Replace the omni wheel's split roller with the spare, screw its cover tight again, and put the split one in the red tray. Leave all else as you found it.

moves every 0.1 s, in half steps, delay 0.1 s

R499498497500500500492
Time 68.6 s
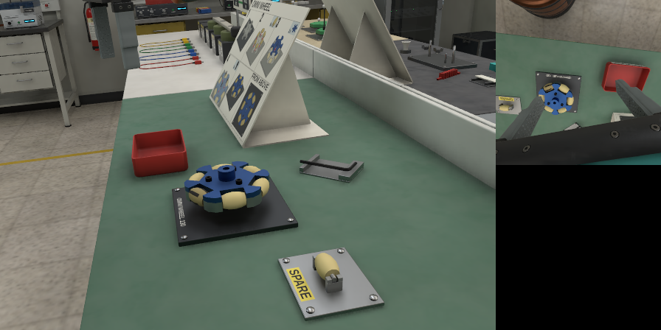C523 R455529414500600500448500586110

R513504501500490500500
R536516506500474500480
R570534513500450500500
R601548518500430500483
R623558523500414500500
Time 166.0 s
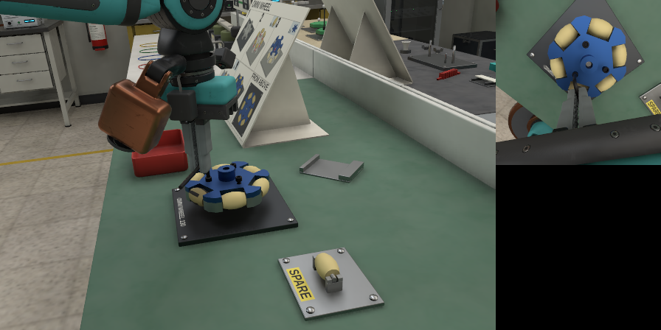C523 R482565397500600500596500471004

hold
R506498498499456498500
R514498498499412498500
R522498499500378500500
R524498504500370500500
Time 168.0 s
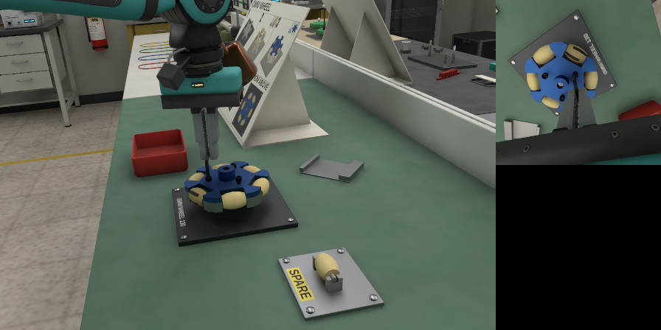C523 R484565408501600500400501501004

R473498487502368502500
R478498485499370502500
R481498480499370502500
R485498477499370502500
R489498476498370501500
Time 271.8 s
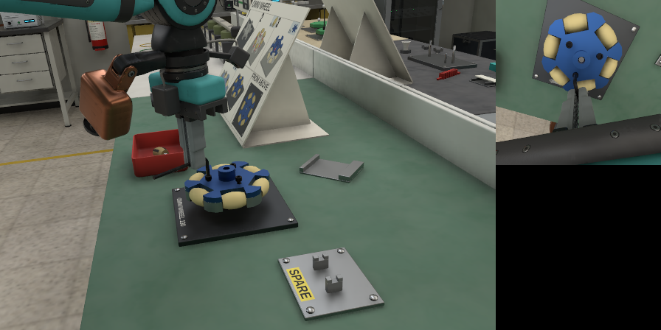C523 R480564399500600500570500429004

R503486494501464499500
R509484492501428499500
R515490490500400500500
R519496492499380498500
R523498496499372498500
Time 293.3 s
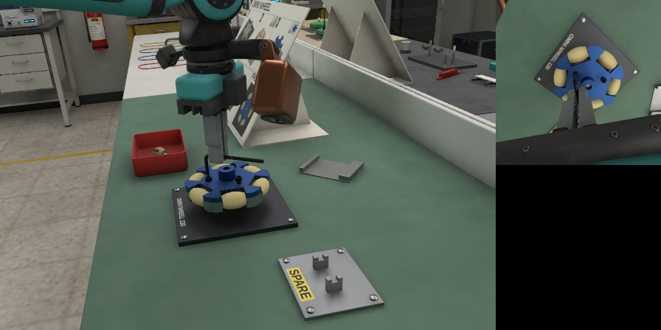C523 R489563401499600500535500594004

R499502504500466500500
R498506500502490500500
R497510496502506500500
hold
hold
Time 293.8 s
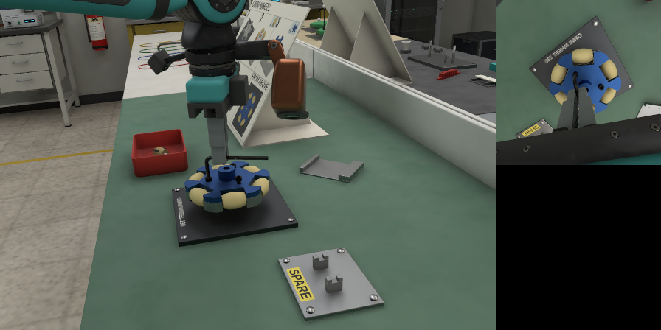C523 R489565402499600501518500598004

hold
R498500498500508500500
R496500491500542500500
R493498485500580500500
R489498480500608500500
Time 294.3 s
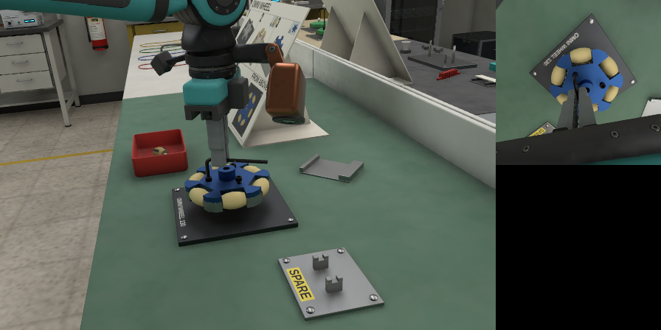C523 R489565401499600501532499595004

R483498481498618501500
R480498484498620501500
R479498487499618501500
R477498491500614503500
R478498494501606503500
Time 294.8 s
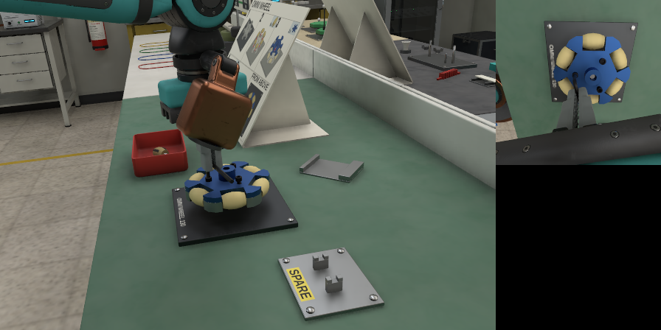C523 R486565398501600501594499535004

R480498498499590502500
R484498500500572502500
R488498500500546502500
R492498501
hold
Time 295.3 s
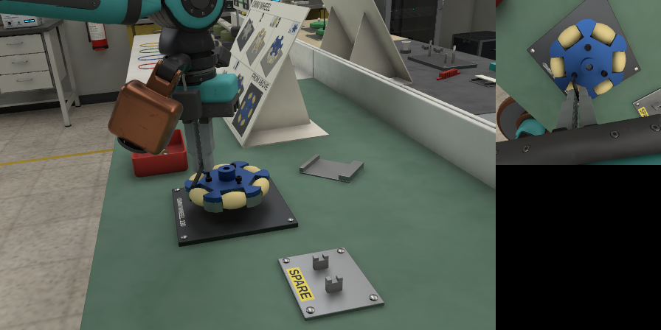C523 R483565397501600501598499482005

hold
hold
R500498500500478502500
R504496499500458502500
R504490499500458502500
R504482500500468500500
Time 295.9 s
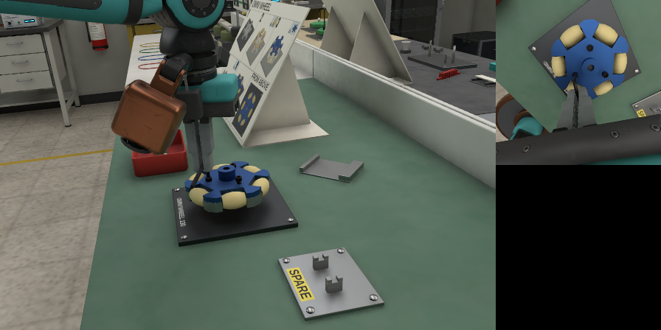C523 R483565397500600501599500490004

R508478502500446498500
R514478502502410498500
R520480506500382500500
R520480509500372500500
R520478514501368498500
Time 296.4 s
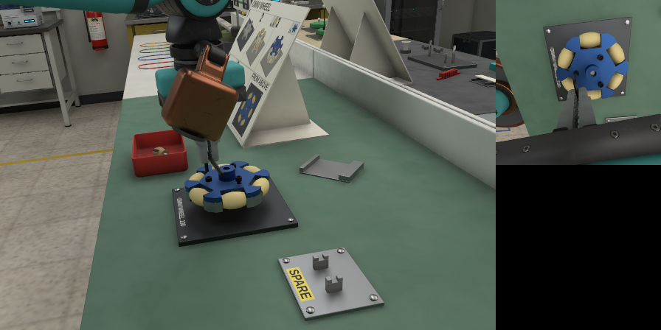C523 R486562398499600501591500542004

R517480517501366498500
R518484519501364499500
R518490519500362500500
R517494518500362500500
R510494517502362498500
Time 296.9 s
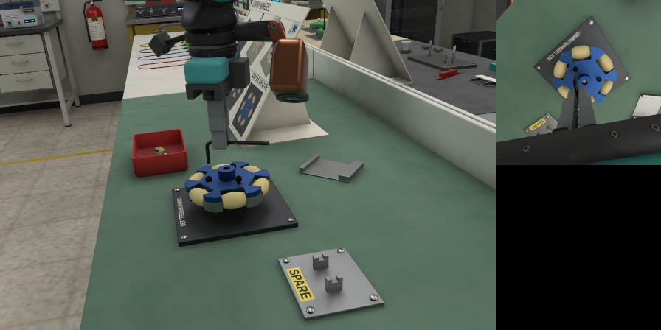C523 R491558402499600500512500599004

R505496515502364498500
R502496513503364499500
R499498511500364500500
R496498507500362500500
R491498502500364500500
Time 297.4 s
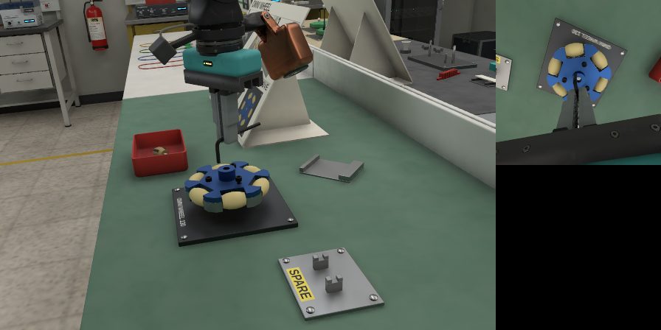C523 R492558405500600500420500560004

R491498495500366500500
R492498492500368500500
R494498486500370500500
R495498483500370500500
R496496477500370500500
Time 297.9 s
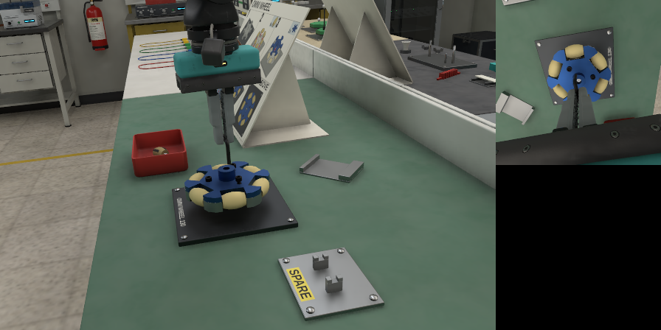C523 R491558405501600500407500463004

R499496480500392500500
R498496487500434500500
R498498494
hold
hold
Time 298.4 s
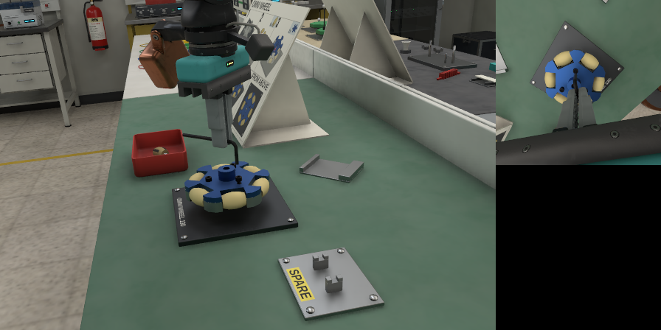C523 R491558401501600500451501413004

hold
R499510498500496500500
R499520498501492502500
R500526500
R500520500
R500516500500506500500
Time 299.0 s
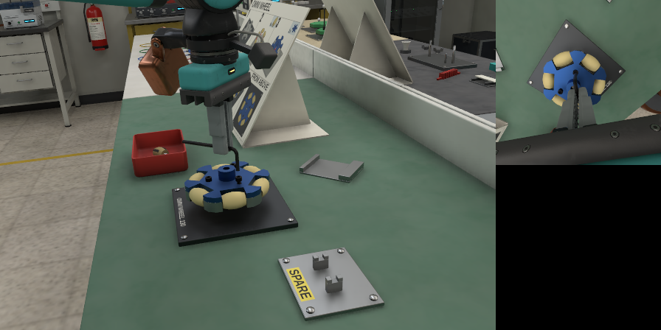C523 R491561401500600501454500411004

R500514500500510500500
R500508500500510500500
hold
hold
hold
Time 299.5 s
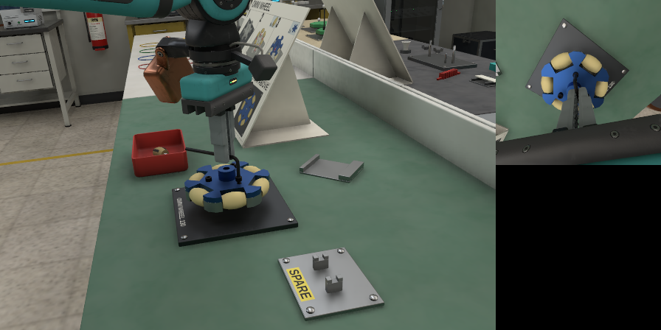C523 R491564402500600500450500414004

R503498505500544500500
R509498511500590500500
R514498514500624500500
R519498512500632500500
R521498508501636498500
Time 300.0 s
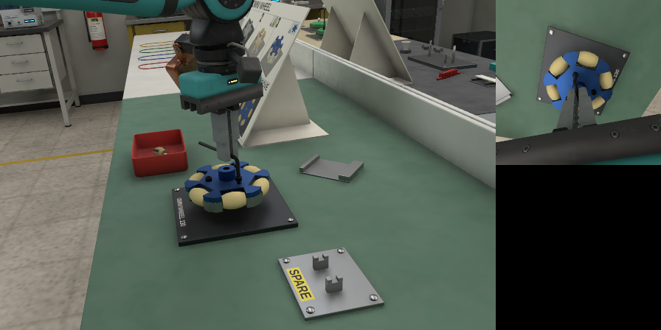C523 R492564403499600500425500434004

R523498502501636498500
R523498497500638498500
R522498492500638498500
R522498487500638498500
R518498481500636500500
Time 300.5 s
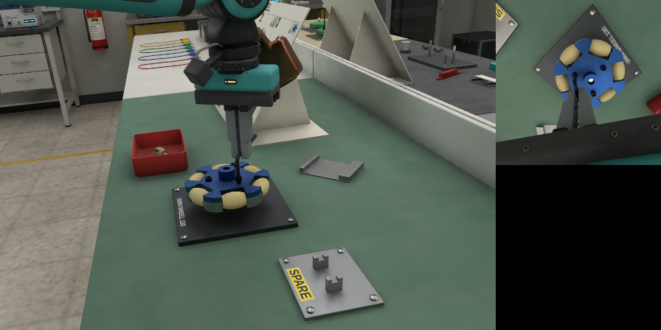C523 R498564404499600500409499541004

R515498477500636500500
R510498474500636500500
R503498474498638499500
R498498474498638499500
R493498475498638502500
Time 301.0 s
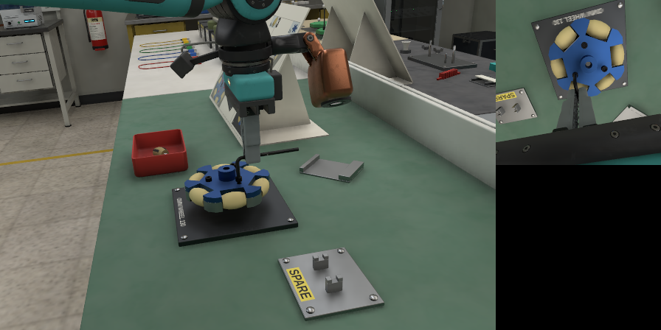C523 R501564400500600501479499598004

R489498475498636502500
R484498478499634503500
R480498482498632501500
R477498486499630501500
R474498491499630502500
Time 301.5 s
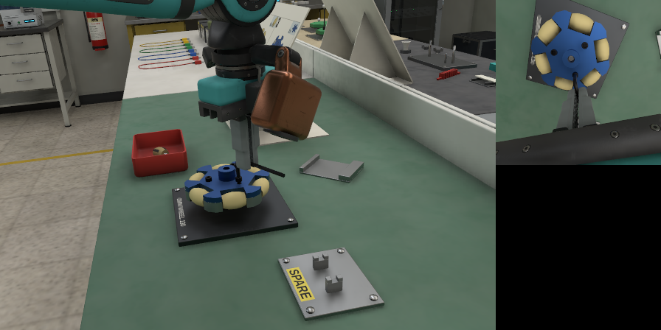C523 R499564394501600501580499560004

R473498496499630502500
R473498500500630502500
R474498505500630502500
R477498510501630504500
R483498511501606504500
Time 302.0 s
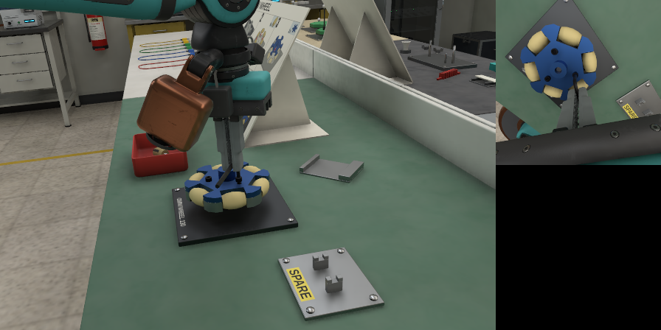C523 R494564394501600500594499465004

R488498507501564502500
hold
R497498500503506500500
hold
hold
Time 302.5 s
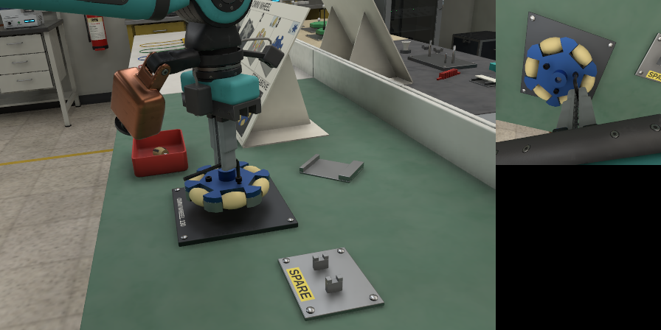C523 R491564395500600500567500426004

hold
R500492497500484500500
R504486496500464500500
R508484491500430500500
R515490489501402499500
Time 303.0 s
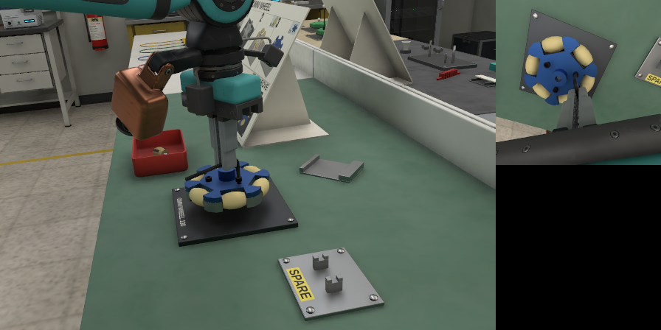C523 R492563395499600500573501432004

R520494490500380497500
R521496493501372497500
R523496500499368498500
R522498504500366498500
R521498508500366498500
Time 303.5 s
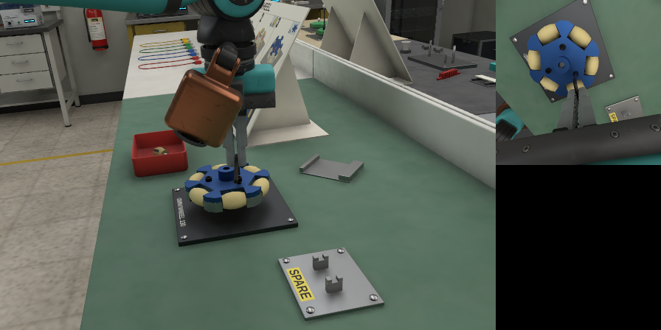C523 R496562394499600501599501511004

R519498513501366498500
R513498517501366498500
R511498521501364499500
R507496522502362499500
R502496523502362499500
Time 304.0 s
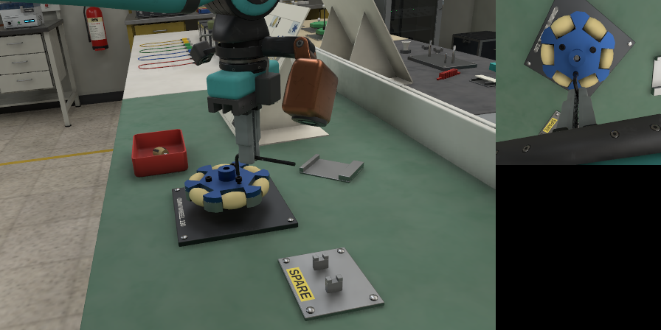C523 R500562396499600500551500586004

R497498525502360500500
R492498524502360500500
R485498521502360498500
R481496518503362499500
R475496514501360498500
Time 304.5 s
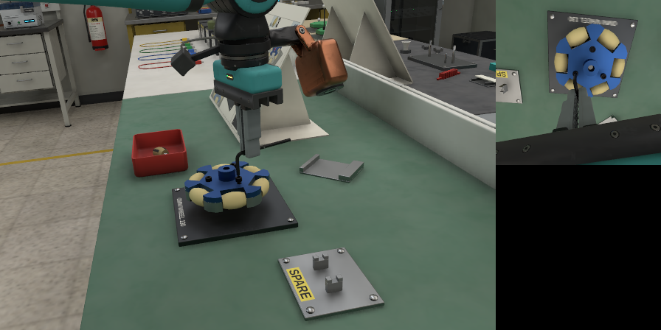C523 R500562402499600500441500581004

R475498511500362500500
R475498505500364500500
R477498499501366502500
R475496492502366500500
R475498489502366500500
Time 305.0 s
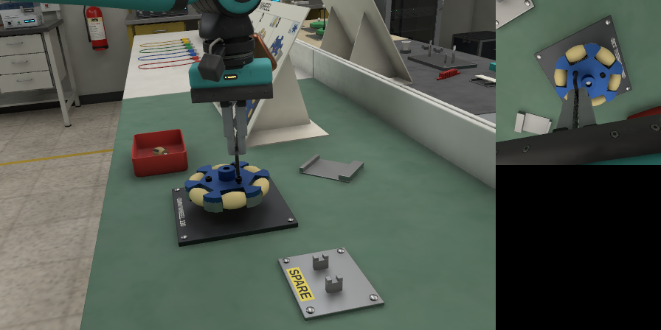C523 R495562404500600500401500490004

R478498485500366500500
R482498483500372500500
R486498483500390500500
R491498485500412500500
R493500488500440500500
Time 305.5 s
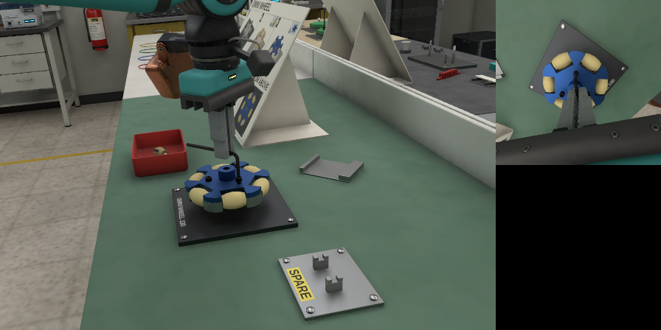C523 R491562402500600501453501412004

R497502493500464500500
R499508496500490500500
R500510500498506500500
hold
R498502500500506500500
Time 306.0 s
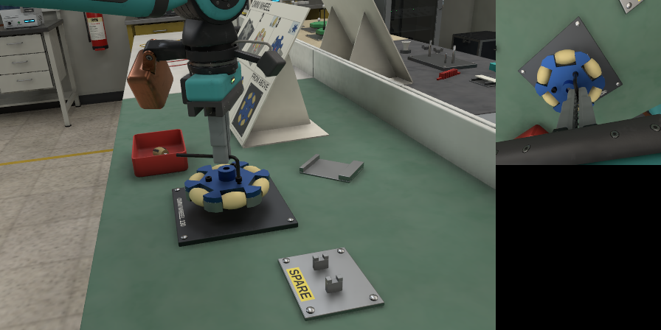C523 R490564400500600501477500403004

hold
hold
R498500501500508500500
R502500506500544500500
R506498513500588500500
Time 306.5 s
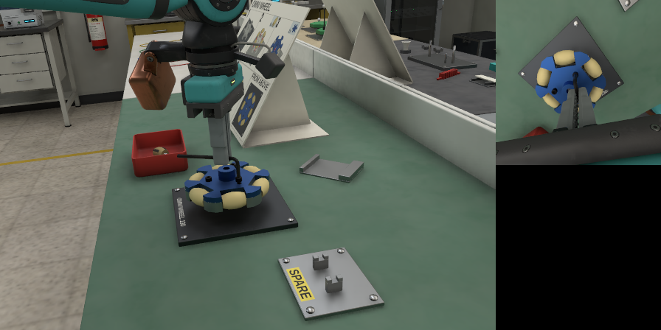C523 R490564400500600500474500403004

R510498518501618502500
R515498517500630500500
R520498515500632500500
R521498510501634498500
R523498503501636498500
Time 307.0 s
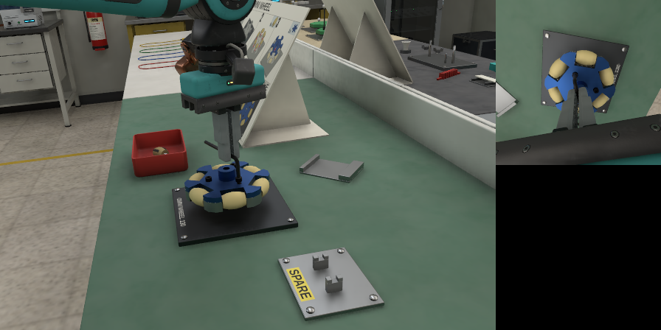C523 R493564404499600500412499452004

R523498499501638498500
R523498494500638498500
R523498487500638498500
R519498483499638498500
R517498478498638501500
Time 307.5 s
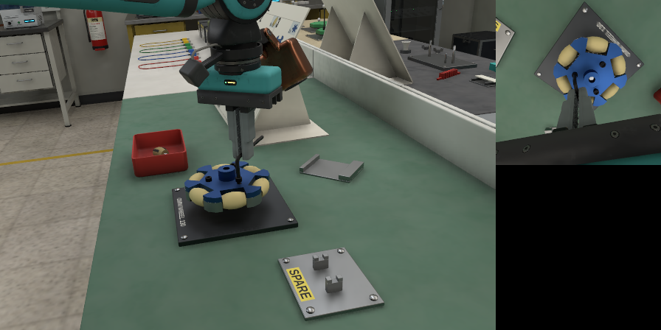C523 R498564404500600501415499552004

R512498475499638501500
R505498475497638501500
R501498472498638499500
R495498473498638500500
R489498474498636500500
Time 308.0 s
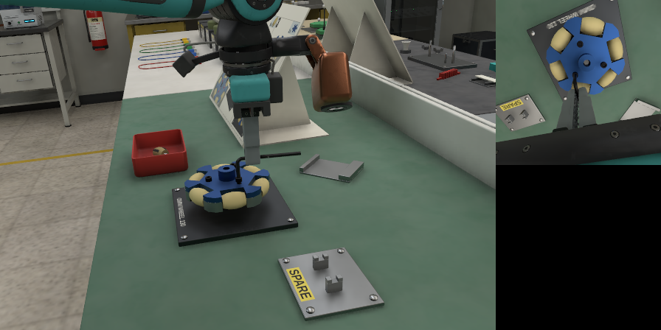C523 R501564399500600501503499600004

R484498477498634500500
R481498480498632501500
R478498484498632501500
R475498489499630502500
R473498494499630502500
